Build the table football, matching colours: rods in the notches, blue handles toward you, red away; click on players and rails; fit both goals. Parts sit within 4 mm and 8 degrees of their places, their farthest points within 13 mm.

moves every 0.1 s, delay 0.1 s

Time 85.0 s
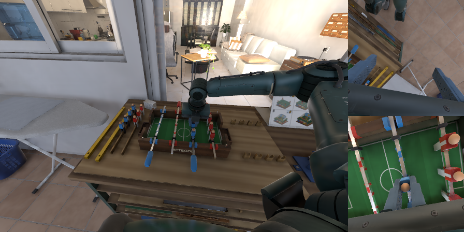C538 R521599363502597526599501489016e588529321 L423523260500600500407500463110e395482192 E478538

R501516500
hold
hold
R501508499
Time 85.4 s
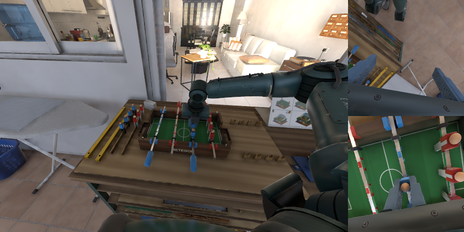C538 R521599363502596527599501489016e588529321 L423523260500600500407500463110e395482193 E478538

R501502499
R500501499
hold
hold
hold
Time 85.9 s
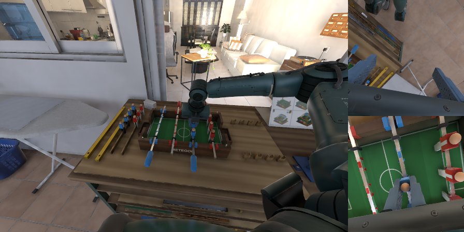C538 R521599362502596526599501489016e588529321 L423523260500600500407500463110e395482192 E478538

R500500499499500500514
hold
hold
hold
R500498500
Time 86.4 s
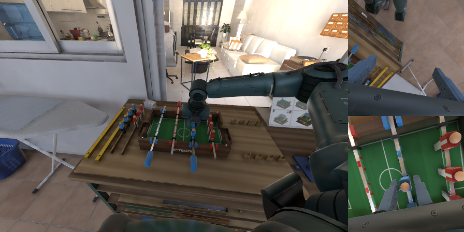C538 R521599362502597526599501489030e588529321 L423523260500600500407500463110e395482192 E478538

R500488500
R499475500
R493464500
R485461501e490482502
